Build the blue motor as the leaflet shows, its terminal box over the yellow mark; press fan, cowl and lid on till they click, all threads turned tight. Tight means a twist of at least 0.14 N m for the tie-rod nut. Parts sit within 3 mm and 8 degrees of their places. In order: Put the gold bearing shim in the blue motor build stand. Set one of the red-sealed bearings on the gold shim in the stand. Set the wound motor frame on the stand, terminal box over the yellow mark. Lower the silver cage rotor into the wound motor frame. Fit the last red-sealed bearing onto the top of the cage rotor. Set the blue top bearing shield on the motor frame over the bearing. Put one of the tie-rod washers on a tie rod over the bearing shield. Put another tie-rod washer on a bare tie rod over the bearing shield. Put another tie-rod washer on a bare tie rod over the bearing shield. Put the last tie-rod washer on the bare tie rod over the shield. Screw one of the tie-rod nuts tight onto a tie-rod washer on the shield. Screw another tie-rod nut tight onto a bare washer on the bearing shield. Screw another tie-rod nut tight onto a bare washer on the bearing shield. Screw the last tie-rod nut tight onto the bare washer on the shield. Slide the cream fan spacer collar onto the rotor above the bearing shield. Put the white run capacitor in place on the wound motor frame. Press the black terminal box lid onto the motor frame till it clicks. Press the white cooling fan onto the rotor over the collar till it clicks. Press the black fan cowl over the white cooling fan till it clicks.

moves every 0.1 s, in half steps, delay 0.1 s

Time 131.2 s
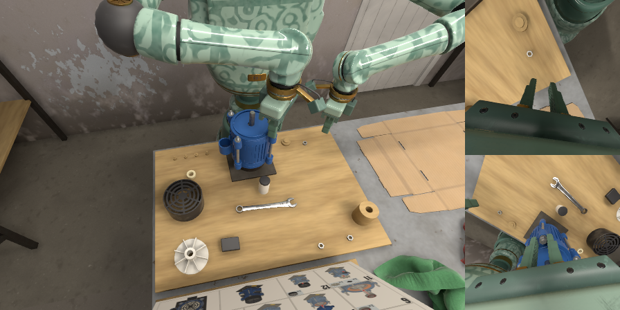C554 R525620354500600499468499405019e454551358 L571647382501600499553500585026e638569400

R500498500500384500500
R500498500500386500500
R500498500502386501500
R499500502502384501500
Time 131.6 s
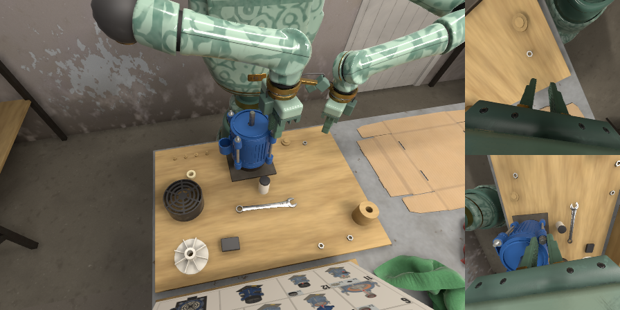C554 R525620354500600499552499414019e455546358 L572647382501600499553500585026e638569400

R500498500500384500500
R499500502500386500500
R499500502500386500500
R500500500500384500500
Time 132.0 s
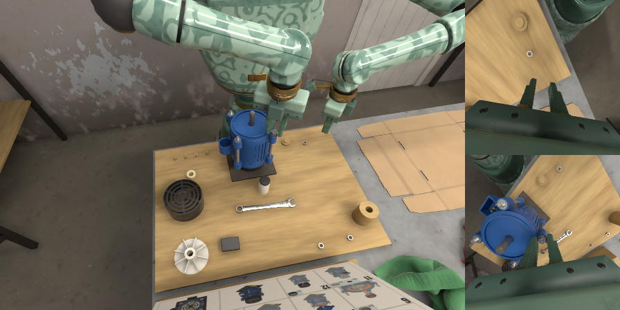C554 R525620354500600499599500485019e456542359 L572647382501600499553500585026e638569400

R500500500502384501500e504492502
R500500500502412501500
R499500502500458500500
R499500502500490500481
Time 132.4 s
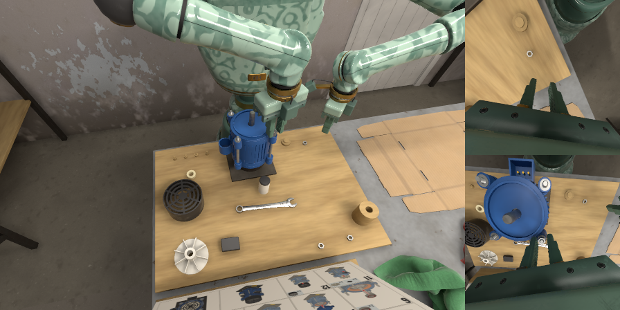C554 R525620354500600499584500555019e457540359 L572647382501600499553500585026e638569400

hold
R500500500500500500500
hold
R502500501500526500500
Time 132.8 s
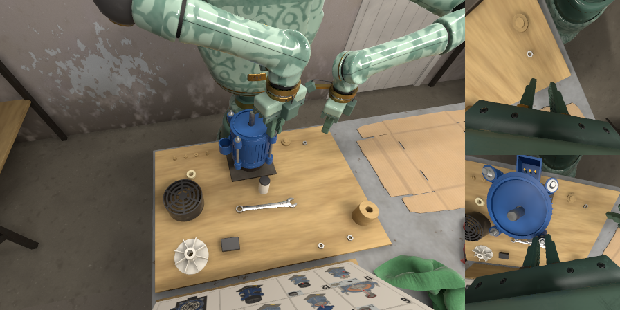C554 R524620354500600499583501555012e457540359 L571647382501600499553500585026e638569400

R502500501500574500500
R502500501498606499500
R502500501498614499500
R502500501498616499500
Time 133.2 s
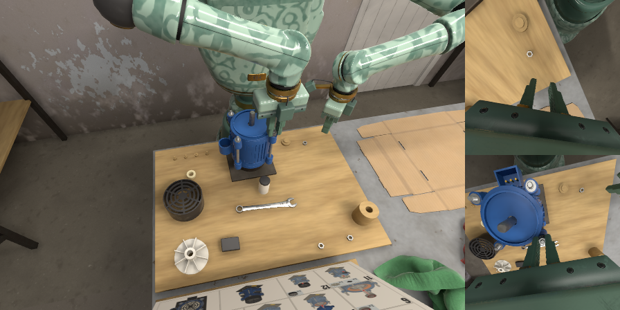C554 R524620354500600499600500502012e456542359 L571647382501600499553500585026e638569400

R502500501500618500500
R502500501499618497500
R502500501498616499500e493526497
R504500502498616499500
